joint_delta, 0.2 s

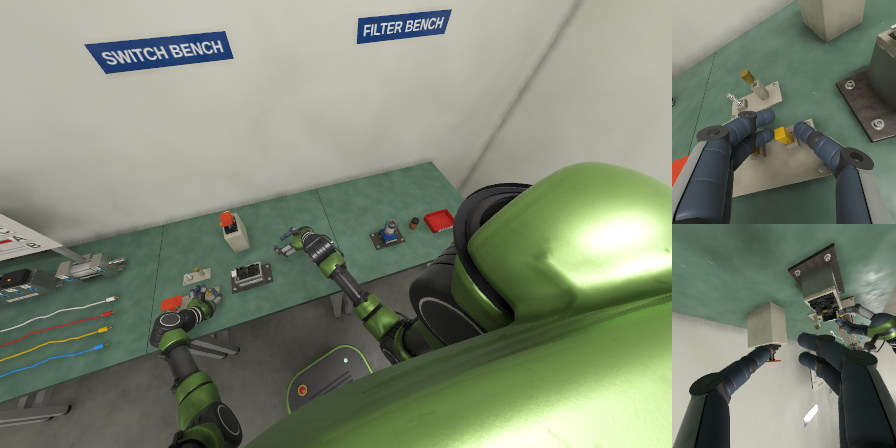R joints -10 -8 106 -12 -35 -101, 580 -76 980, 54 61 -58, -74 67 1, 30, tips 0 -24 145, 12 23 147, -12 23 147. L joints 16 3 76 44 -72 6, 611 254 849, 82 -9 -57, -41 -79 -46, 20, tips 0 19 145, 12 -18 147, -12 -18 147. Torso joints 737. Base. Camera 96 -36 1732, 50 -29 -82, -51 -86 0

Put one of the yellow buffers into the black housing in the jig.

R500500500500500500501t500500500i500500500m500500500 L500500500500500500495t500496500i500504500m500504500 B500500500
